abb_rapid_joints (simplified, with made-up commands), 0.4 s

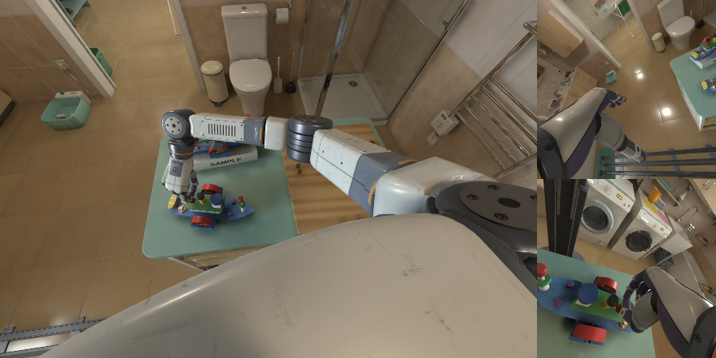R joints 60 5 -75 67 94 -84 -85, 460 82 129, 0 0 -100, -78 63 0, 0, tips 17 40 106, 20 51 108, 6 44 64, -10 42 57, -22 41 52. L joints -49 78 99 112 95 -103 11, 337 506 532, 0 0 -100, -100 0 0, 96, tips 15 12 123, 21 -106 124, 4 -106 125, -13 -107 122, -28 -104 102. Torso joints 872. Base. Head -23 60. Camera 111 -26 706, 46 -20 -87, -39 -92 0
T_ROB_R: MoveAbsJ [59.5,4.9,-74.5,66.7,94.0,-84.3,-85.2], v10, fine, tool0;
T_ROB_R: g_MoveTo 0.0;
T_ROB_R: Set_thumb [17.2,39.8,106.4];
T_ROB_R: Set_index [19.9,51.0,107.7];
T_ROB_R: Set_middle [6.2,44.2,63.9];
T_ROB_R: Set_ring [-9.6,42.2,57.2];
T_ROB_R: Set_little [-21.6,41.4,51.9];
T_ROB_L: MoveAbsJ [-48.6,78.3,99.5,112.5,94.6,-103.0,11.2], v10, fine, tool0;
T_ROB_L: g_MoveTo 96.0;
T_ROB_L: Set_thumb [15.0,12.0,123.1];
T_ROB_L: Set_index [21.1,-105.7,124.2];
T_ROB_L: Set_middle [3.9,-106.2,125.3];
T_ROB_L: Set_ring [-12.6,-106.9,121.5];
T_ROB_L: Set_little [-28.2,-104.4,102.2];
Set_torso [871.7];
Set_base [0.0,0.0,0.0];
Set_head [-23.0,60.1];

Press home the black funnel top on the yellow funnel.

T_ROB_R: MoveAbsJ [57.8,6.7,-74.8,68.3,93.4,-83.6,-85.8], v50, fine, tool0;
T_ROB_R: Set_thumb [17.1,41.5,104.9];
T_ROB_R: Set_index [20.0,49.2,106.8];
T_ROB_R: Set_middle [6.2,44.2,67.0];
T_ROB_R: Set_ring [-9.6,41.3,60.2];
T_ROB_R: Set_little [-21.4,39.8,54.9];
Set_base [0.0,0.1,0.0];
Set_head [-22.9,60.0];
